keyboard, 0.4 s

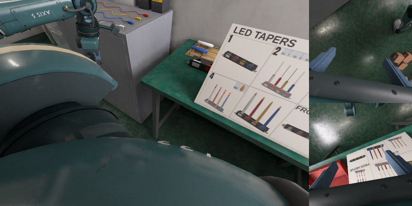R 338 96 115, 0 100 0, -70 0 72, 110. L -233 308 441, -15 99 -2, 22 1 -98, 110. Base. Head 46 52. Camera 430, 0 78 62, 100 0 0

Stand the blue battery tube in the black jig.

B 63 22 -12.1
